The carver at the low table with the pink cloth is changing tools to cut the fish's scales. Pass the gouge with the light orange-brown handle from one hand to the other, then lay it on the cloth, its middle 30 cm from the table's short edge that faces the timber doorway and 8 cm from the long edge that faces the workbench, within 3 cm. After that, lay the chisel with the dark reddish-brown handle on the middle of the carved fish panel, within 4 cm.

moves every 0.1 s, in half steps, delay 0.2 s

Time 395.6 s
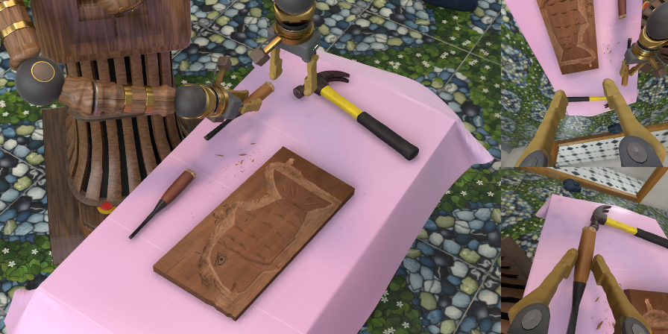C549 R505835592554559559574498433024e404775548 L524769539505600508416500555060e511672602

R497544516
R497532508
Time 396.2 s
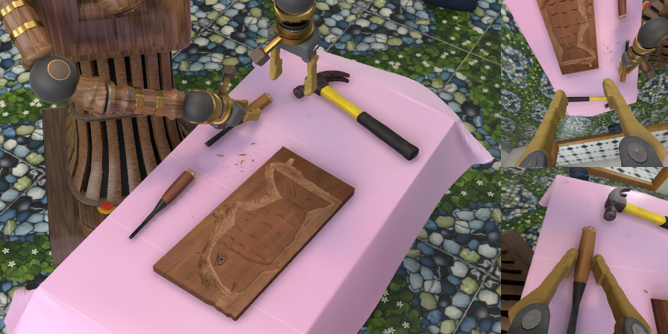C549 R505843594552562559575500434024e408779553 L524769539505600507416500555060e511672602

R497498503500500500531
hold
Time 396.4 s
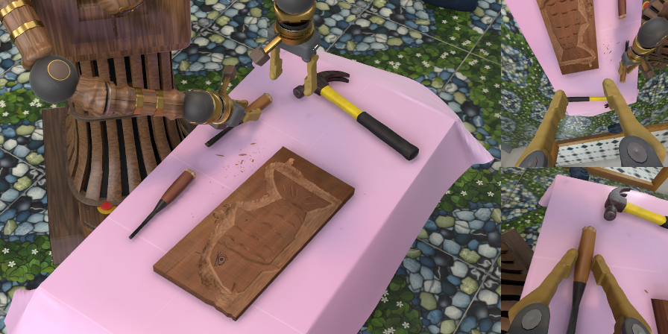C549 R505843594552562559575500434024e408779553 L524769539505600507416500555060e511672602

hold
R499498502
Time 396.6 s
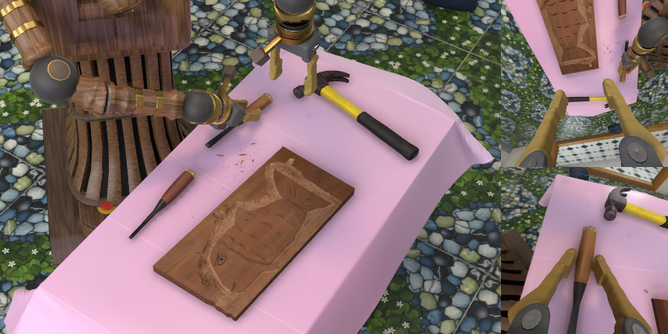C549 R505843594552562559575500434043e407779553 L524769539505600507416500555060e511672602

R499496502 L497500503
R499486502 L487508502
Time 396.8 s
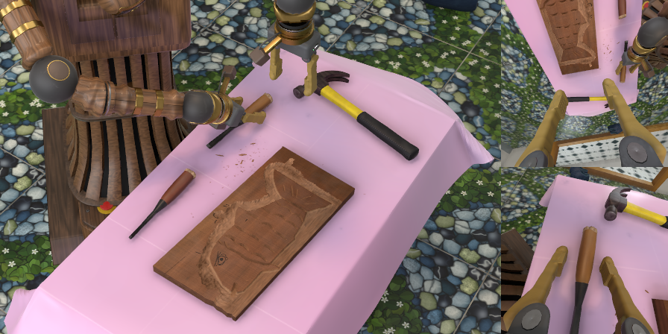C549 R505843594552562559575500434055e407779553 L524769539505600507416500555060e511672602

R496470501 L471518499
R484446499 L447538495
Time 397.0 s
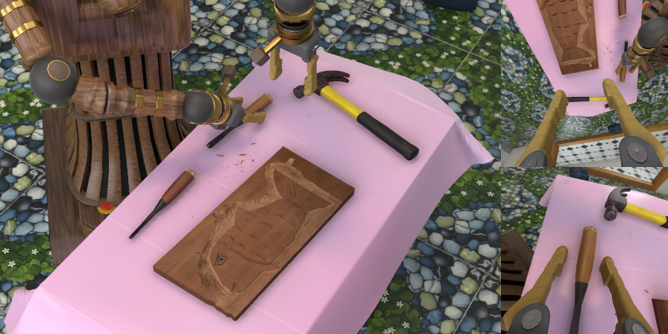C549 R505842594552562559575500434055e407779553 L524769539505600507416500555060e511672601

R468426496e473448453 L423554491
R444412490e453434438 L400572490
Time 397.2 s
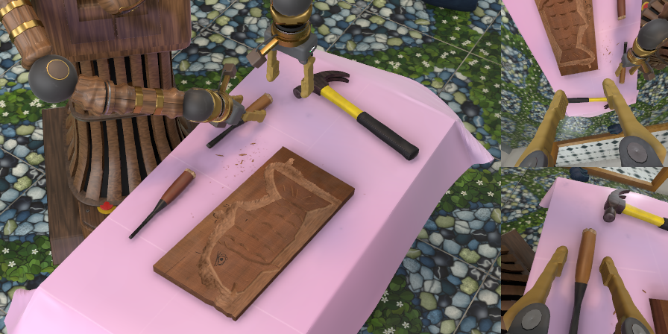C549 R504838594552562559575500434055e407777551 L520773538505600507416500555060e509673600

R423408485e434426432 L386582487500500500500
R401414482e411434432 L380590487
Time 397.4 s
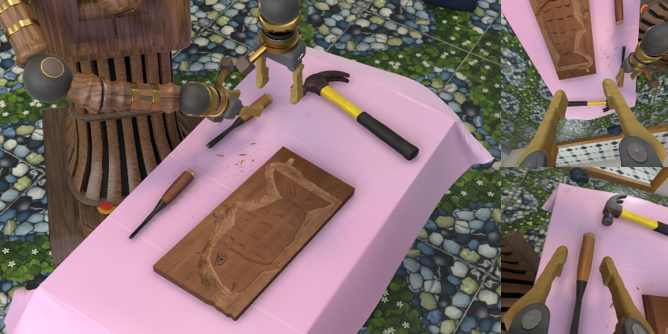C549 R502833593552562559575500434055e404771546 L514777538505600508416500555060e506673596

R387424479 L380592487
R379436479 L379596489500500500500
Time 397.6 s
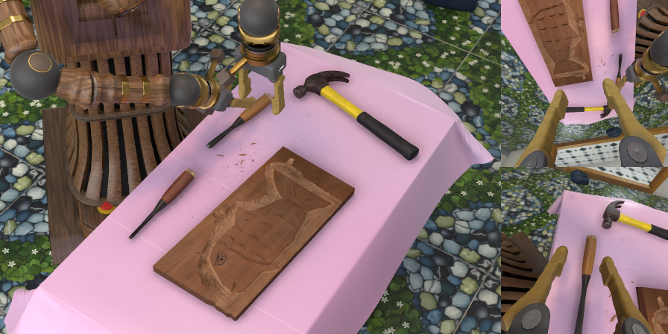C549 R495826591552562559575500434055e399764541 L505783536505600508416500555060e501676591

R373446477 L382598488
R369454475 L384600489
